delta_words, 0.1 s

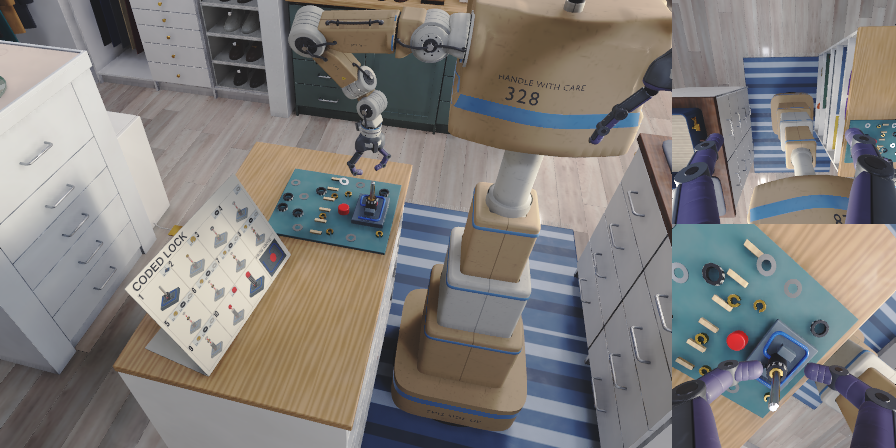R 95 932 1163, 0 100 0, 93 0 37, 39, tips 0 -28 130, 0 27 131. L 491 446 631, 0 100 -1, -98 0 22, 126, tips 0 75 146, 0 -74 147. Base. Camera 1062, 0 70 71, 100 1 0

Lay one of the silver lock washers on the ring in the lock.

R left 6 down 7 away 30 tipaway 0 close 1t500499500i500500500 L right 0 B500500500
